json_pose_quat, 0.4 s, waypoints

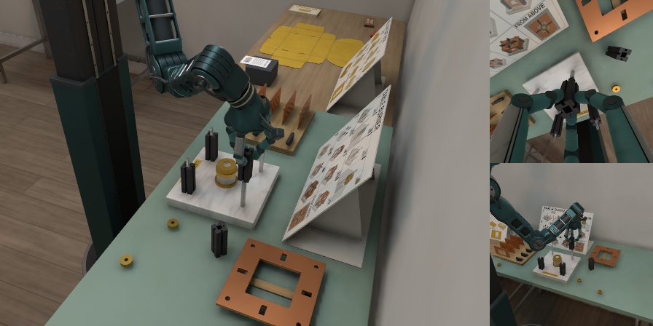R 442 -217 198, -1 8 -100, -87 -50 -3, 23, tips 0 -22 151, 13 7 151, -19 11 151. Base. Camera 659 -936 768, -23 75 -62, 94 33 5
{"arm": {"position": [0.442, -0.217, 0.198], "rotation": [0.031, -0.865, 0.500, 0.024], "gripper": 0.023, "thumb": [0.000, -0.022, 0.151], "index": [0.013, 0.007, 0.151], "middle": [-0.019, 0.011, 0.151]}, "base": [0.000, 0.000, 0.000]}

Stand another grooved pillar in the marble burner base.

{"arm": {"position": [0.442, -0.216, 0.187], "gripper": 0.007, "thumb": [-0.001, -0.003, 0.142], "index": [0.009, 0.004, 0.149], "middle": [0.000, -0.011, 0.136]}}
